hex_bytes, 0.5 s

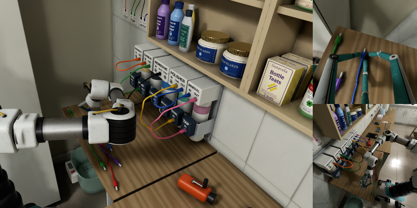R -292 765 1089, -29 78 56, 94 11 33, 23, tips 0 -21 199, 18 10 199, -10 7 196. Base. Camera 780, 4 54 84, 100 -8 0

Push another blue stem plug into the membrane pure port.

7D6808826800800800CE08009C07385F36CC6DC9F16C1701800800800
